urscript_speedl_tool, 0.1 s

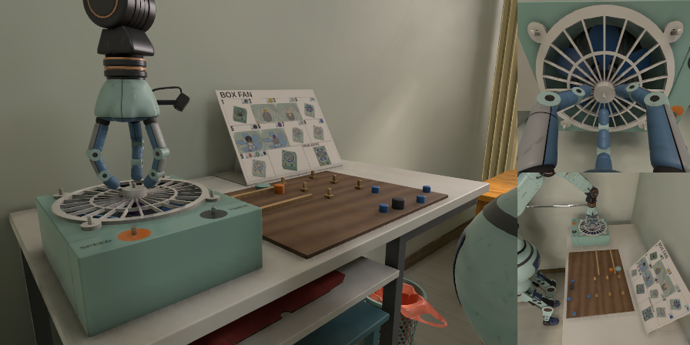R -199 126 544, -2 100 0, 15 1 -99, 42, tips 0 -29 146, 25 14 147, -25 14 147. Base. Camera 255, 0 22 98, 100 2 0

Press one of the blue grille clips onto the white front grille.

speedl(in_tool([0.050, -0.017, -0.093, 0.01, -0.01, 0.09]), a=5)
rq_move(184)
set_thumb([0.000, 0.015, 0.001])
set_index([-0.021, -0.010, 0.000])
set_middle([0.027, -0.014, -0.001])
set_base([0.000, 0.000, 0.00])
